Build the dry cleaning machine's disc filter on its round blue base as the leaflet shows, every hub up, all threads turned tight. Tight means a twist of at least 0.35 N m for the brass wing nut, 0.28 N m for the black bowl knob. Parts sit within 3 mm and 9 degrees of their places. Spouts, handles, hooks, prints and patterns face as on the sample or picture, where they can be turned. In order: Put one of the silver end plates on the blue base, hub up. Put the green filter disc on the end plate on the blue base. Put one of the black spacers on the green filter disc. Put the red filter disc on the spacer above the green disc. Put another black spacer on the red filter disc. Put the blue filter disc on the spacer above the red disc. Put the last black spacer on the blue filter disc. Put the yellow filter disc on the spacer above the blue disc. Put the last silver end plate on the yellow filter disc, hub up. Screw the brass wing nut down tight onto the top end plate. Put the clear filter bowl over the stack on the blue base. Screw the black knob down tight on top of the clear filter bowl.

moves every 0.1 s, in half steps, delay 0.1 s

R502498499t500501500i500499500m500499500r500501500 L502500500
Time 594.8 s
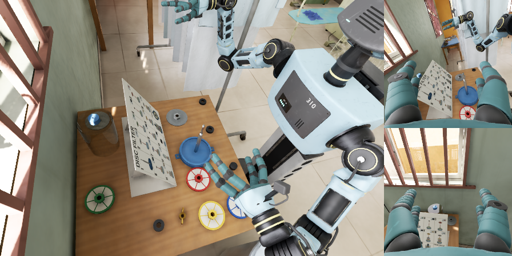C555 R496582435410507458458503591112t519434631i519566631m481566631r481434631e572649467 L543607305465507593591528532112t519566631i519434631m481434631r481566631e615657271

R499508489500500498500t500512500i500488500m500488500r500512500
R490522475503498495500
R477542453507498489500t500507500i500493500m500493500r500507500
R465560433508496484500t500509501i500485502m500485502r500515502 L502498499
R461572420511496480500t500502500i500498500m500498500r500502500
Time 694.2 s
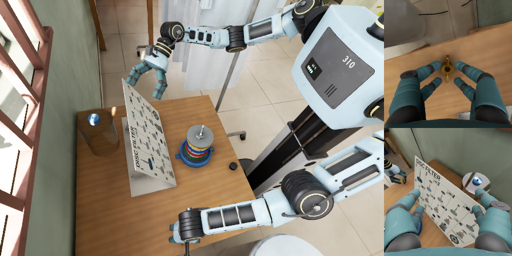C555 R478631383462562431413501549099t519442631i519558631m481558631r481442631e567614452 L523704274500600501400500500023t519519631i519480631m481480631r481520631e589613290

Lt500495500i500505500m500505500r500495500e497498505
Lt500495500i500505500m500505500r500495500
Lt500495500i500505500m500505500r500495500
Lt500495500i500505500m500505500r500495500
Lt500495500i500505500m500505500r500495500
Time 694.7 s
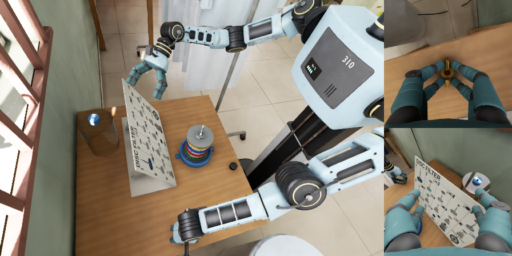C555 R478630383462562431413501549099t519442631i519558631m481558631r481442631e567614452 L523706275500600500400500500008t519512631i519487631m481487631r481513631e586611293

Lt500495500i500505500m500505500r500495500
Lt500499500i500501500m500501500r500499500
L506496501t500489494i500518491m500518491r500483491
Lt500478486i500534477m500533477r500467477
Lt500471479i500542464m500541465r500459465
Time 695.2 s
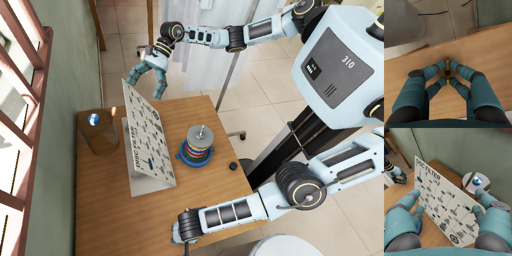C555 R478631383462562431413501549099t519442631i519558631m481558631r481442631e567614452 L523706275500600500400500500002t519508631i519490632m481491631r481509631e586611293

Li500541465r500460467
Lt500473481r500461467
L506492501
L504476501
L504454501500498500500
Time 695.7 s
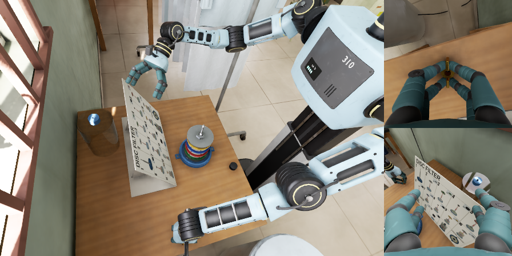C555 R477631383462562431413501549099t519442631i519558631m481558631r481442631e567614452 L523706275500600500400500500000t519506630i519491631m481492630r481507630e586611292

L506422500500492500500
R504498499 L508398500500482500500
L506380500500472500500e542504449
L504370501500466500500e526494461
L502366500500462500500
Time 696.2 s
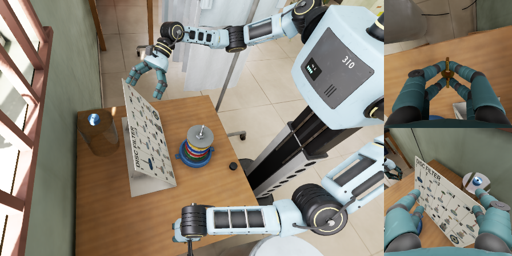C555 R478631383462562431413501549099t519442631i519558631m481558631r481442631e567614452 L523693274500600499400500494000t519506630i519491631m481492630r481507630e598615280

L502364500502462499500
L503364503502462499500
L503364505502460499500e490466475
L505368520500456500500e486460474
L508378543500454498500e482454475
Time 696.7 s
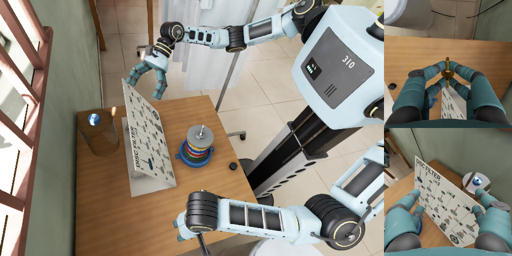C555 R478631383462562431413501549099t519442631i519558631m481558631r481442631e567614452 L523662275499600499407499464000t519506630i519491631m481492630r481507630e601612273

L512406575500452498500t500474482e480458482
L517436603502452499500e477464492
L520466623502454499500e477472502
L522486632502458499500e474482514
L522498634502460499500e467488523
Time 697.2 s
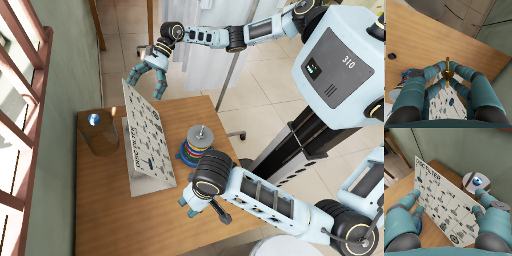C555 R478631383462562431413501549099t519442631i519558631m481558631r481442631e567614452 L525643291500600499424499435000t519506630i519491631m481492630r481507630e598604269

L522502634502460499500e464498536
L522504634502460500500e460496542
L522502634502462500500e460500552
L522504634502462500500e457494555
L522502634502462500500e456500565
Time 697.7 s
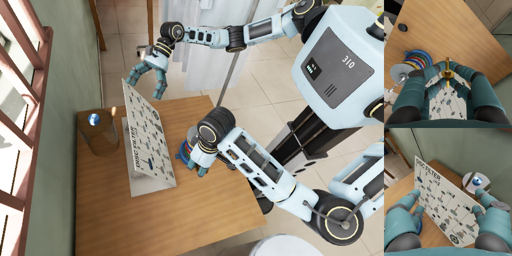C555 R478631383462562431413501549099t519442631i519558631m481558631r481442631e567614452 L529644319500600499446499416000t519506630i519491631m481492630r481507630e591603275

L522504634502462500500e459502572
L522502634502462500500e460496576
L522504632502462499500e463494581
L522502625502464500500
L519502604502470500500
